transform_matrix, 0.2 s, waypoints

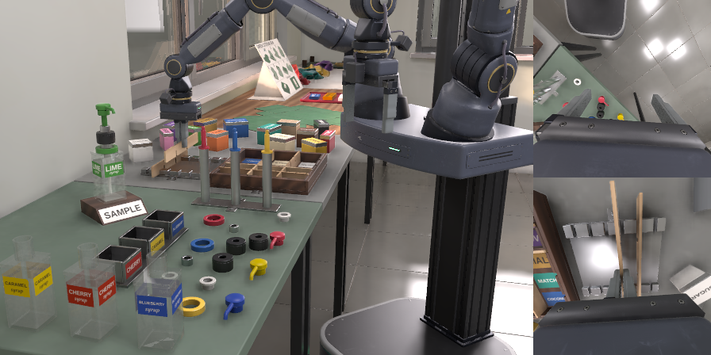R 522 -467 78, 0 0 -100, 73 -69 0, 4. L 409 237 259, 0 0 -100, 0 100 0, 110. Base. Camera 1135 1141 495, -46 -84 -29, -87 49 0
right matrix: 0.686 0.728 0.004 0.522 0.728 -0.686 0.005 -0.467 0.006 0.000 -1.000 0.078; gripper: 0.004
left matrix: -1.000 0.000 -0.002 0.409 0.000 1.000 0.000 0.237 0.002 0.000 -1.000 0.259; gripper: 0.110
base: 0.000 0.000 0.000

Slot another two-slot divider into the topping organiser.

right matrix: 0.504 0.864 0.004 0.490 0.864 -0.504 -0.003 -0.437 0.000 0.005 -1.000 0.107; gripper: 0.000
left matrix: -1.000 0.000 -0.001 0.409 0.000 1.000 0.000 0.237 0.001 0.000 -1.000 0.259
